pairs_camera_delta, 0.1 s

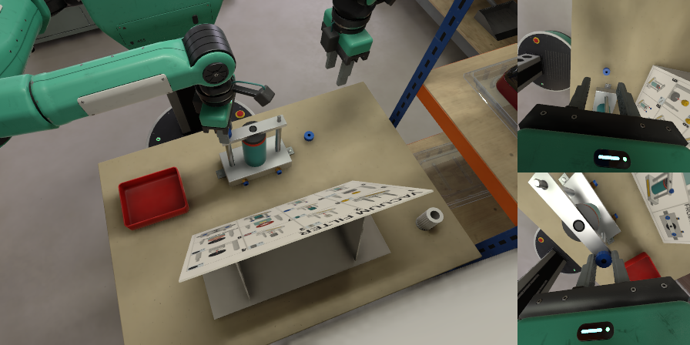R -71 -87 684, 3 46 89, -12 88 -45, 25. L 171 -223 704, 3 46 89, 35 83 -44, 44. Base. Camera 745, -3 -45 -89

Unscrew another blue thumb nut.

R: position x=-1 y=-1 z=+1 rotation rx=-0.3 ry=-0.6 rz=-0.7 grip=-25 | L: position x=+0 y=+0 z=+0 | base forward=+0 left=+0 turn_left=+0.0
